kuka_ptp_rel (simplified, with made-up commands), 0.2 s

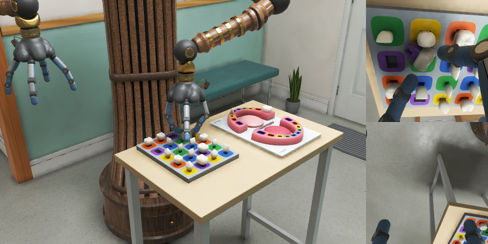R joints 74 77 -91 121 78 -96 -43, 557 -378 231, 0 0 -100, 0 100 0, 195, tips 0 -110 179, 109 0 179, 0 109 179, -109 0 179. L joints 40 79 -113 108 65 -70 -22, 623 125 64, 12 -1 -99, 13 99 0, 47, tips 0 34 179, 146 0 158, 0 -33 179, -146 0 158. Torso joints 410. Base. Camera 1859 -44 689, -89 11 -43, 13 99 -2

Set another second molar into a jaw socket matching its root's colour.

L: PTP_REL {A1 -0.25, A2 -1.20, A3 -0.81, A4 -1.20, A5 -1.14, A6 0.68, A7 -0.22}
